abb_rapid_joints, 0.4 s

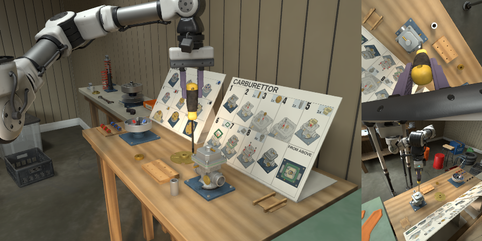R joints -60 113 78 102 66 96 65, 705 33 283, 1 0 -100, -93 36 0, 31. Torso joints 646. Base. Camera 341 -644 462, 41 85 -32, 90 -44 -3
MoveAbsJ [-59.9,112.6,77.6,102.3,65.6,96.3,65.1], vmax, fine, tool0;
g_MoveTo 31.0;
Set_torso [645.7];
Set_base [0.0,0.0,0.0];

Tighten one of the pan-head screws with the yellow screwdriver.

MoveAbsJ [-60.1,112.6,77.6,102.6,65.6,96.2,13.3], vmax, fine, tool0;
g_MoveTo 21.7;
Set_torso [646.5];
